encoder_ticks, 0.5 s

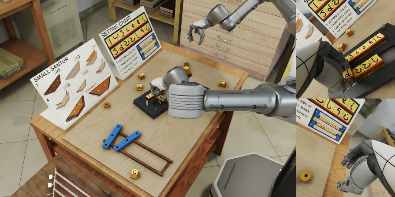R joints 82 73 -87 129 51 -77 99, 623 -257 963, 0 -1 -100, 96 -29 0, 40, tips 14 23 134, 26 79 135, 7 79 135, -11 43 71. L joints 93 67 -115 125 34 -42 91, 612 177 890, 0 -1 -100, -95 31 0, 20, tips 16 -33 134, 25 -69 135, 7 -69 135, -11 -47 60. Torso joints 662. Base. Camera 163 1063 1843, 36 -62 -70, -86 -50 0
2976,2874,1062,3513,2624,1172,3180,40,14,23,134,26,79,135,7,79,135,-11,43,71,3111,2806,739,3473,2437,1565,3085,20,16,-33,134,25,-69,135,7,-69,135,-11,-47,60,662,0,0,2048

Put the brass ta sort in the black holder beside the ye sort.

2976,2874,1062,3513,2623,1172,3180,41,14,23,134,26,79,135,7,79,135,-11,43,71,3089,2800,743,3466,2416,1564,3093,6,17,-54,127,24,-58,131,6,-59,131,-11,-47,60,662,0,0,2048
